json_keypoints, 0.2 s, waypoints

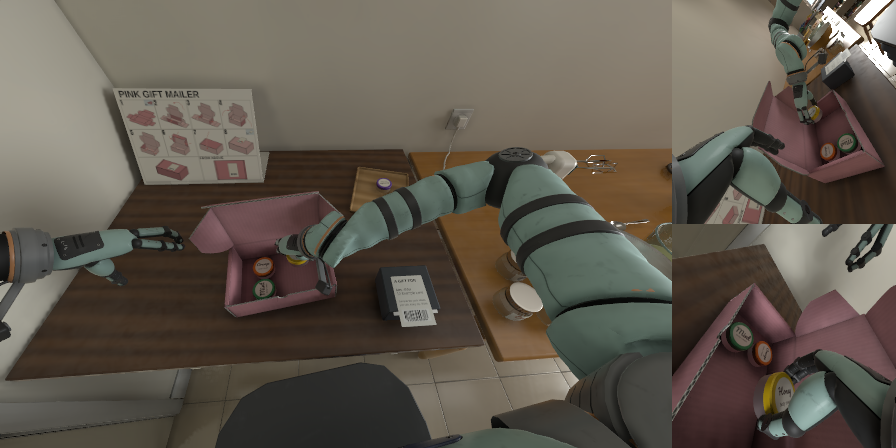R 435 10 104, 28 -13 -95, 45 90 0, 48, tips 13 10 105, 17 71 105, 3 71 105. L 388 249 232, 20 -8 -98, -48 86 -17, 81, tips 13 10 103, 17 -87 105, 3 -90 105. Base. Head -11 43. Camera 155 -14 580, 59 -14 -79, -19 -98 3
{"right": {"points": [401.5, 25.8, 218.5, 419.7, -21.0, 104.3, 450.2, 40.3, 104.6], "thumb": [13.5, 10.2, 104.5], "index": [17.3, 71.4, 105.4], "middle": [2.8, 71.2, 105.3]}, "left": {"points": [363.9, 258.6, 348.7, 364.1, 292.2, 223.0, 412.6, 205.8, 240.1], "thumb": [12.8, 10.3, 103.3], "index": [17.5, -87.1, 104.9], "middle": [3.1, -89.6, 105.3]}, "base": [0.0, 0.0, 0.000], "head": [-0.190, 0.758]}

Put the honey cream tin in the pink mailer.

{"right": {"points": [420.8, 25.5, 195.7, 442.3, -14.7, 81.5, 466.2, 33.3, 81.7], "thumb": [12.5, 23.2, 102.5], "index": [16.9, 65.9, 105.3], "middle": [4.8, 62.2, 104.3]}, "left": {"points": [364.2, 259.0, 348.3, 364.3, 292.6, 222.6, 412.8, 206.3, 239.7], "thumb": [12.7, 10.4, 103.4], "index": [17.5, -88.9, 104.7], "middle": [3.2, -89.4, 105.4]}, "base": [0.1, 0.0, 0.000], "head": [-0.188, 0.758]}
